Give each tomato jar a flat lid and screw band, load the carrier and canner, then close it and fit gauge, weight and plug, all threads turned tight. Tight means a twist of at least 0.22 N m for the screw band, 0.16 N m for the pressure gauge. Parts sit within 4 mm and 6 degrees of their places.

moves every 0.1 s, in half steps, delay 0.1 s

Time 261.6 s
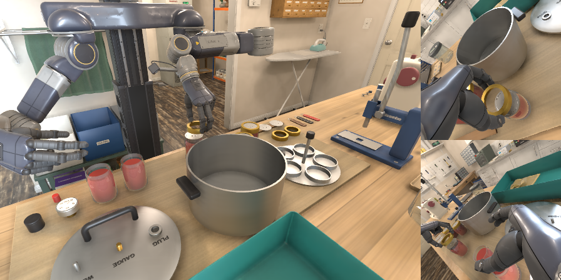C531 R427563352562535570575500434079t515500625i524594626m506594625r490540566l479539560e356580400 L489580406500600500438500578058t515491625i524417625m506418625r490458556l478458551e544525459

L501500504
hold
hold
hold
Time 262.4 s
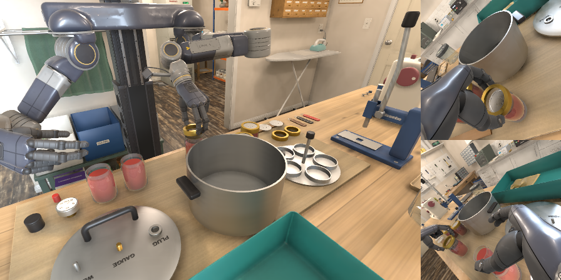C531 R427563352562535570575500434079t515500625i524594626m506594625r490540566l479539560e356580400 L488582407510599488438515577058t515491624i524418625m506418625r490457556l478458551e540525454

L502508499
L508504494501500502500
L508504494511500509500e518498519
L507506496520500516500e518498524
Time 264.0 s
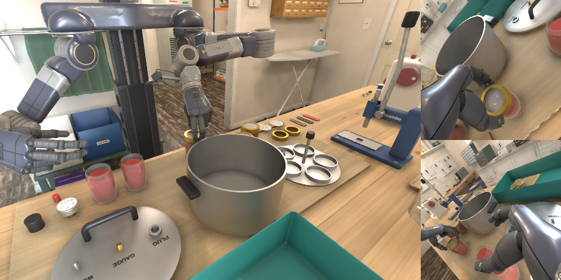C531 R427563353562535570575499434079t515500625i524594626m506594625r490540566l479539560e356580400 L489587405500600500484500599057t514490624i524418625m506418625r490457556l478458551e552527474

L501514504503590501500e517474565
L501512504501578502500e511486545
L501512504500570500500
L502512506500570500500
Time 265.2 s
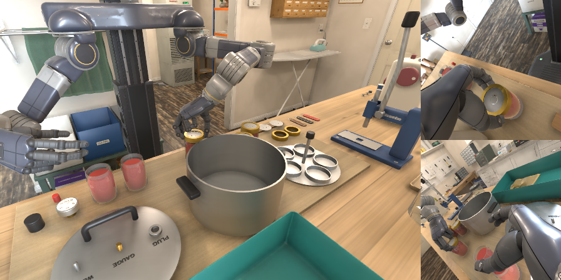C531 R427563352562535570575499434079t515500625i524594626m506594625r490540566l479539560e356580400 L489587405500600499597500478057t515490624i524418625m506419625r490457556l478458551e547538464

L502504506502604499500t501479497i499511499m500510498
L502502503502562499500t500494500i500503500m500503500
L502500503502508499500t500501500i500499500m500499500
L503502505499450498500t500502500i500498500m500498500e528502539
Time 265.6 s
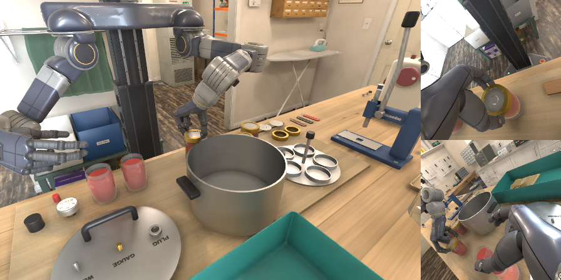C531 R427563352562535571575500434079t515500625i524594626m506594625r490540566l479539560e356580400 L489587405500600500578500438060t515492624i524417625m506418625r490457556l478458551e540537454

L503502505499410498500t500503500i500497500m500497500
L503500505500392500500t501503500i500496500m500496500r500500501e553502590
L502500503498388501500t500509500i500489500m500488500r500501502l500501501
L501500504498390501500i500491500m500490500r500502506l500502505e539482594
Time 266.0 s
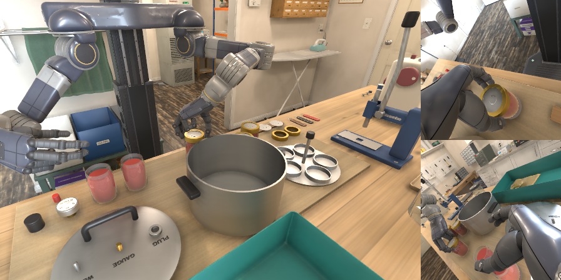C531 R427563353562535570575500434079t515500625i524594626m506594625r490540566l479539560e356580400 L489588405501600500600499508071t515497624i524411625m506411625r490458557l478459551e551537472

L499498506498394501500t500505500m500494500r500501504l500501504
L499498503497410499500r500503504l501501506e515448555
Re498504494 L499500503499426498500r500502504e506426530
L499498503500430500500l501501504e494410513
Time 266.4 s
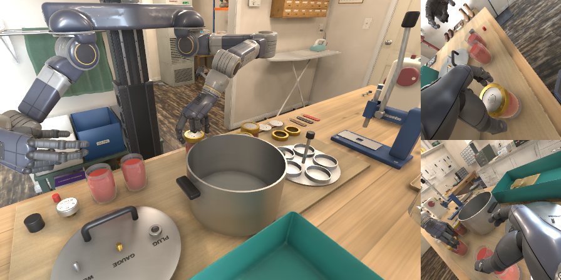C531 R427563353562535571575500434079t515500625i524594626m506594625r490540566l479539560e355581400 L489588406501600500572499569082t515502624i524405625m506405625r490461563l479461557e555526484

R498498501500500500500 L499498503498434501500l500500502
L498502504498438501500r500499501e490458492
L498500504500440500500r500499501e500514486
L499500503500436500500r500499501e508564480
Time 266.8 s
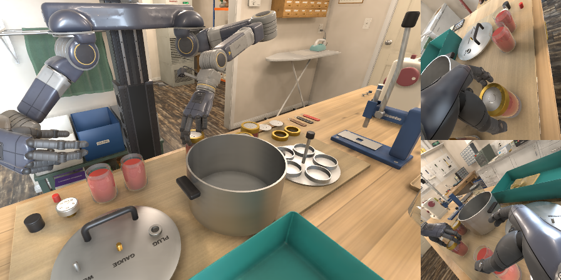C531 R427563352562535571575500434079t515500625i524594626m506594625r490540566l479539560e355580400 L489588406500600501533499595082t515502624i524405625m506405625r490460565l478461559e553516483

L502498499498422501500e498580458
L502496499497408499500t500498500i499502500m500502500r500500501
L502496499499398498500t500490500i499511500m500510500
R499498503 L499498498499394498500t500488500i500513500m500512500e444512384
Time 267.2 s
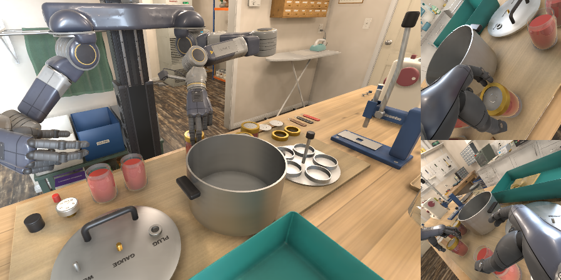C531 R427563352562535571575500434079t515500625i524594626m506594625r490540566l479539560e355580400 L489587406499600500468499595075t515499624i524409625m506408625r490460566l478461559e550528470

L498498501499422498500t500488500i500512500m501512500
L499498503499466498500t500490500i500505500m501506500
Lt501494500m500502499
Lt502483499i499507500m500507499r500500498l501500498
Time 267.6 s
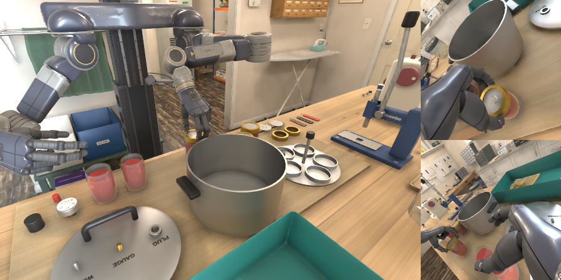C531 R427563352562535571575500434079t515500625i524594626m506594625r490540566l479539560e355580400 L489587406500600499437500578060t515492624i524417625m507416626r490460566l478461559e544529459

L501500504502500499500t502472496i499513499m499512497r500500497
Lt502471495i499515498m500514497r500500497l501500497
L501504502500534500500t502470495i499517498m500516497r500500497
L501510502501580502500r500500497l501500498e548492586
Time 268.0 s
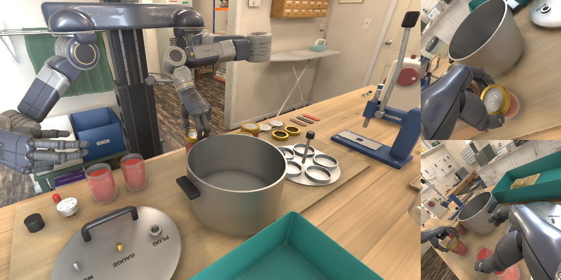C531 R427563352562534571575500434079t515500625i524594626m506594625r490540566l479539560e355580400 L489588405500600500445500584057t515490624i524417625m506417625r490460563l479461556e546529461

L502512506503600501500r500500497l500500498e551490605
L501512509503600501500i498516498r500500497l500500498e539492599
L500514507503592501500e524478575
L500514507501580502500r500499497l500499498e511472553
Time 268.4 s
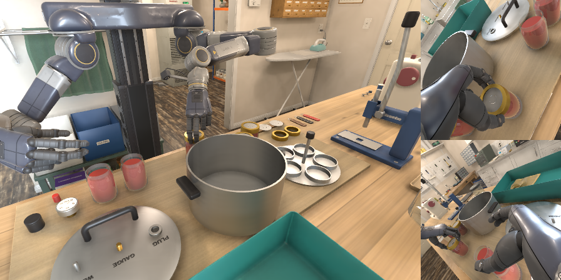C531 R427563353562535570575500434079t515500625i524594626m506594625r490540566l479539560e355580400 L489588405500600500514500599057t515490624i524418625m506418625r490460559l479460554e554524481

L502514506501570502500e508494533
L502512506503566501500e507520517
Re498498501 L502512506503568501500m500514497r500499499l500499498e505548504
L502512506503570501500e500588493
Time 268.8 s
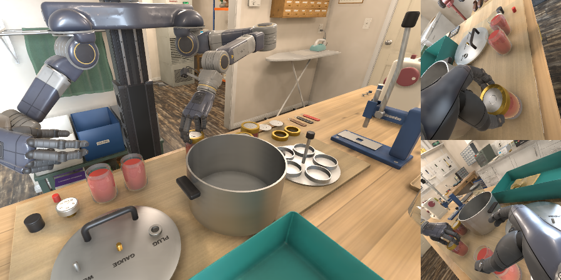C531 R427563353562534571575500434079t515500625i524594626m506594625r490540566l479539560e355580400 L489588405500600499561501579057t515490624i524418625m506418625r490459557l478459552e555527485

L502512506503572501500e491614479
L502512506503584501500r499499499e481598460
L502512506503598498500e473554434
L502512506503608498500e467516414
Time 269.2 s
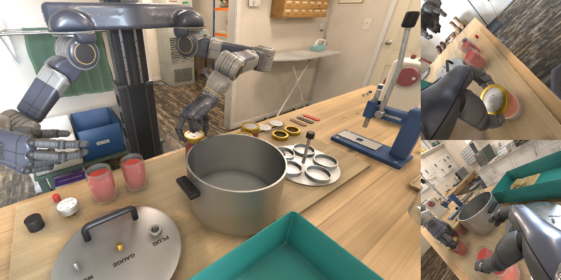C531 R427563353562535571575500434079t515500625i524594626m506594625r490540566l479539560e355580400 L489588405500600499596500529057t515490625i524418625m506418625r490458556l478459551e552545477

L503512505502614499500e460496404
R516500513 L502508503502614499500e452478400
R541502533 L502504503502614499500e445470402
R564504553 L502486503502580499500
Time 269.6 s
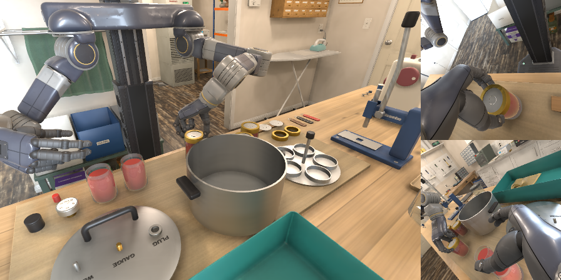C531 R431563355562534571575500434079t515500625i524594626m506594625r490540566l479539560e356582401 L489588405499600500585500448057t515490625i524418625m506418625r490458556l478459551e542541457

R582506565 L502460503502528499500
R592506573500500500500 L502440503499478498500
R593508578e528528520 L502434503499442498500e530474538
R592508576e526524517 L502442503500424500500e537486552
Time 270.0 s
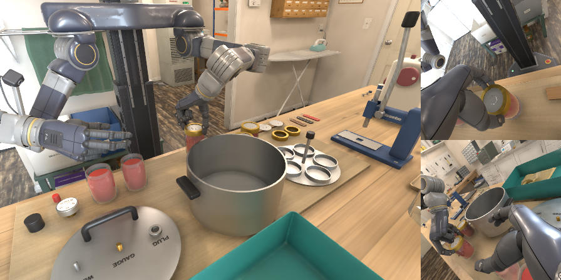C531 R451565370562535571575500434079t515500625i524594626m506594625r490540566l479539560e362589407 L490578405501600500589500455057t515490625i524418625m506418625r490458556l478459551e543536458

R589508573e531522513 L500450500500420500500e536494558
R588508571e533520509 L501454497500420500500e533488560
R589510573e534516504 L503454498500420500500e529476562
R584508569 L503456501498420501500e526468560
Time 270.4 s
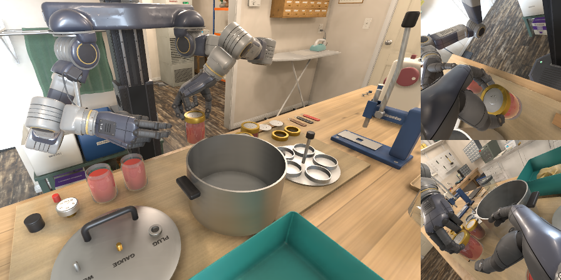C531 R471567385561535571576500434079t515500625i524594626m506594625r490540566l479539560e369594409 L490568404500600501599500514057t515490625i524418625m506418625r490458556l478459551e551532471

R574506561502500499500 L502454499497420499500e521454560
R559510552 L500458500500426500500e512450547
R542514544 L500466500501438502500e506452537
R533516538 L499474498498458501500
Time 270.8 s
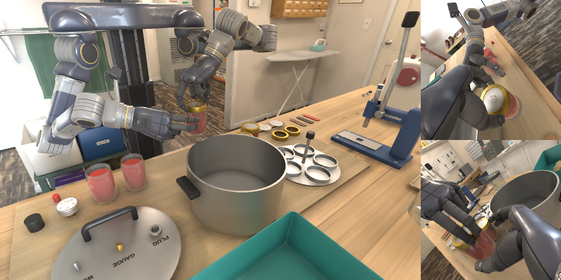C531 R484570397561534571576500435079t515500625i524594626m506594625r490540566l479539560e374596409 L491559404500600500577500563057t515490625i524418625m506418625r490458556l478459551e554522482

R530518538m500499500
R528516534t500508500i500492500m500491500
R521512527t500511500i500489500m500488500
R512508518t500511500i500490500m500488500
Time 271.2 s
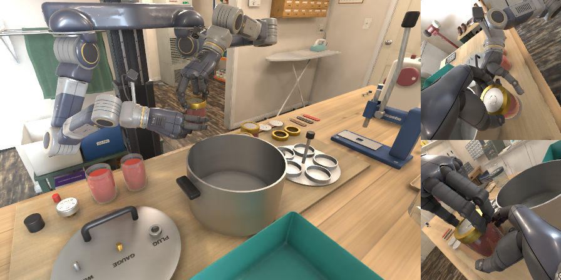C531 R491573404562534571576500435066t515506625i524587626m506587625r490540566l479539560e378598412 L491558404500600500572500569057t515490625i524418625m506418625r490458556l478459551e554520484

Rt500510500i500490500m500494500
Rt500498500i500496500m500501500
Rt500504500i499498500m500497500 L497496502500500500500
Rt501516498i499494499m500491498r500500498l500501498 Lt501470494i499516498r500499500
Rt502528496i499488498m500486497r500500497l501500497
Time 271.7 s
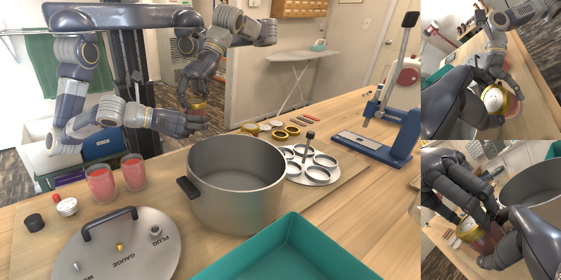C531 R491573405562534571576500434058t515509625i524582626m506582625r490540566l479539559e378598412 L491558404500600500572500569057t515490625i524418625m506418625r490458556l478459551e554520484

Rt502529495i499487498m500486497l501500497 L498496501500524500500
Rt501530494i499484498m500484496r500500497l501500497 L498496501500562500500e493534457
Rr500500497 L498498501502586499500
Rr500500497l500500498 L498498501502592499500
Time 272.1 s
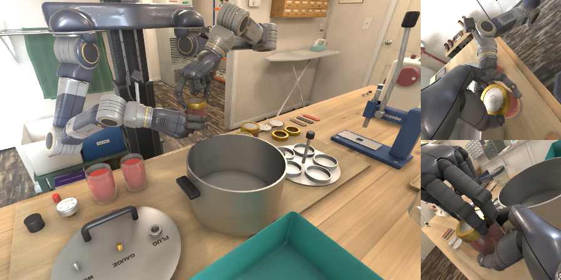C531 R491573405562534571575500434055t515511624i524581625m507582625r491540562l480539555e378598413 L491558404500600500593500537057t515490624i524418625m506418625r490457556l478459551e552526475

Rr500500497l500500498 L498496501500568500500e478516445
Re498496494 L499496503500530500500
Rm499483497r500501497l500501498
hold
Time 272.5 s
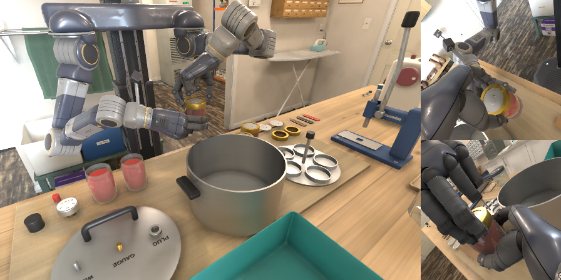C531 R491573405562534571575500434055t515511624i524581625m507582625r491540559l479540553e378598412 L491558404499600500600501507057t515490624i524418625m506418625r490457556l478459551e549528468

L499498503499500498500
Rt502529495m499483496r499501499l500501499 L500496500499510498500
L498496501500524500500
L498496501500534500500
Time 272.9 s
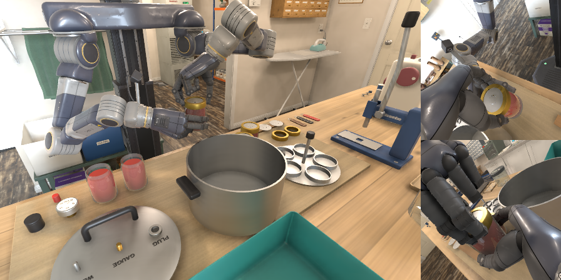C531 R491573405562534571575500434055t515511624i524581625m506582625r490541557l479541552e378598412 L491558404499600500600501498057t515490624i524418625m506418625r490457556l478459551e548528466

Rr500502499l500501499 L498496501499538498500
L499494503501538497500
L499494503501536497500e480492470
L499496503499530498500
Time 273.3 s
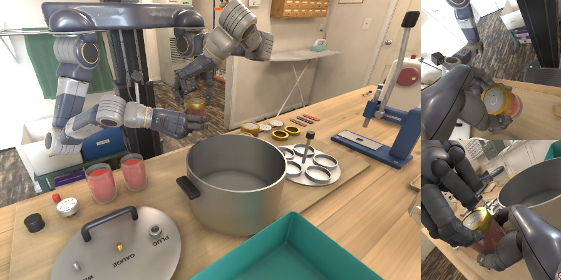C531 R491573405562534571575500434056t516511624i524581625m506582625r490543556l478542551e378598412 L491558404499600500596501471057t518490625i524417625m506418625r490457556l478459551e544529459

L499496503499522498500t497470494m500513498
L499496503501516497500
L499496503501514497500t494470494
L499496503499514498500
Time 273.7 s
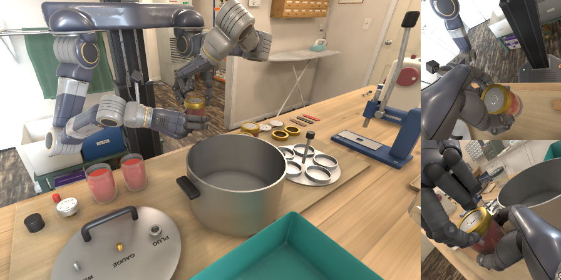C531 R491573405563534570575500434056t516511624i524581625m506581625r490543556l478542551e378598413 L491558404499600500591501459057t519490625i523417625m505419625r490457556l478459551e542528456

L499496503499514498500
R499498503500500500500t499530494i499485498m500485497 L499496503500500500500t493470494
hold
Lt492470494
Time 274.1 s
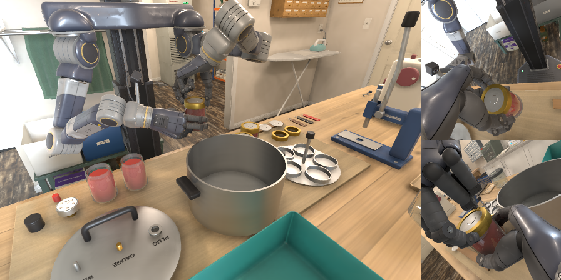C531 R492573404564534569574499432056t516510624i524581625m506581625r490543556l478542551e378599414 L491558403498600501591502459057t518490624i523417625m505418625r490457556l478459551e542529456

R498500504
hold
Rt499527495i499487498m499486497 Lt492471494
Rt499512499i499494500m500494499 L498496504499500498500t492474495i500515499m502511498
Rt500499500i500501500m500501500 L498496504499494498500t491476496i500514499m502510498
